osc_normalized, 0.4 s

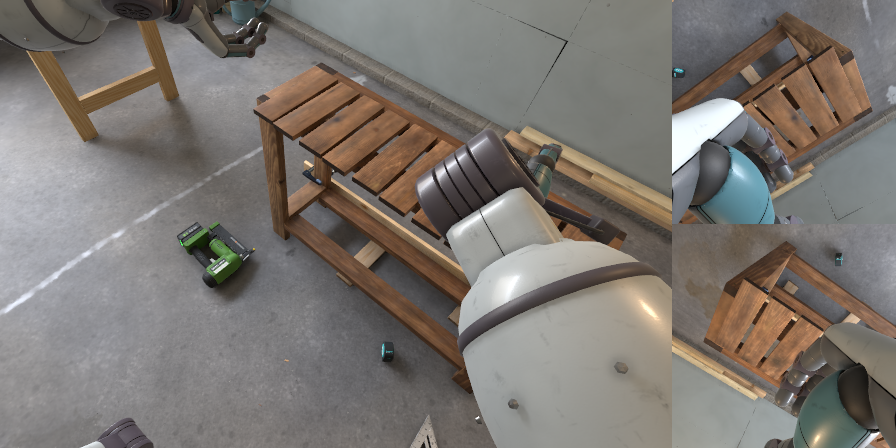R 798 -300 1221, 100 0 -1, -1 0 -100, 35, tips 22 31 153, 30 86 154, 6 86 154. L 796 299 1223, 100 0 0, 0 0 100, 36, tips 21 -30 153, 30 -86 154, 6 -86 155. Base. Camera 317 -325 1585, 47 36 -80, 67 -74 6

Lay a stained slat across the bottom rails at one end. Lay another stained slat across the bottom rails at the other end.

[0.000, 0.000, 0.000, 0.000, 0.000, 0.000, 0.41, 0.000, 0.000, 0.000, 0.000, 0.000, 0.000, 0.000, 0.000, 0.000, 0.000, 0.000, 0.000, 0.000, 0.000, 0.000, 0.40, 0.000, 0.000, 0.000, 0.000, 0.000, 0.000, 0.000, 0.000, 0.000, -0.122, 0.112, 0.001]
